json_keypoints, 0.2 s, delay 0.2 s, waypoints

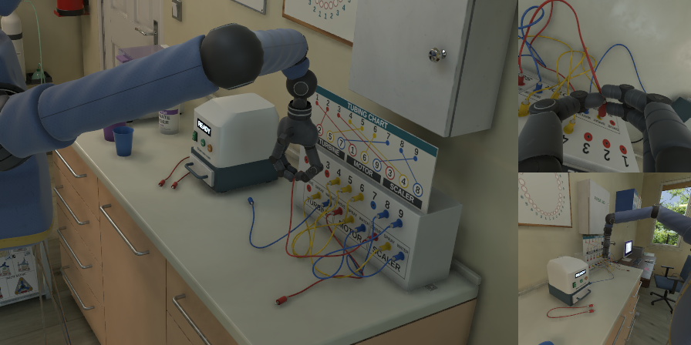R 780 -220 1088, 2 3 -100, -59 81 1, 0, tips 0 -13 158, 15 4 160, -15 12 160. Base. Camera 79 -1747 1909, 33 84 -44, 94 -34 5
{"arm": {"points": [777.2, -223.0, 1208.0, 785.5, -227.8, 1087.9, 773.8, -211.6, 1088.1], "thumb": [0.0, -13.0, 158.3], "index": [15.2, 3.8, 159.8], "middle": [-15.2, 12.1, 159.8]}, "base": [0.0, 0.0, 0.000]}

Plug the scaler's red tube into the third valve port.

{"arm": {"points": [803.8, -201.1, 1208.9, 812.0, -207.8, 1088.9, 805.0, -189.1, 1089.1], "thumb": [0.0, -0.2, 150.0], "index": [15.2, -6.6, 153.2], "middle": [-15.2, 0.0, 153.9]}, "base": [0.0, -0.1, 0.000]}
